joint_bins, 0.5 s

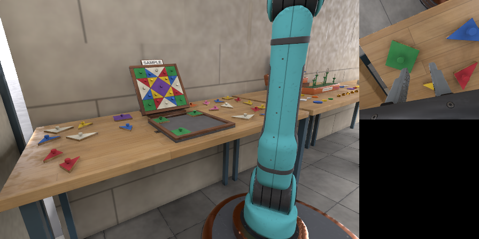R joints 68 -9 118 1 72 -50, 245 -446 77, 1 1 -100, 31 95 1, 36. Camera -183 603 286, 75 -60 -29, -63 -77 -4

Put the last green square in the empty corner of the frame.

134 133 131 128 120 122 83
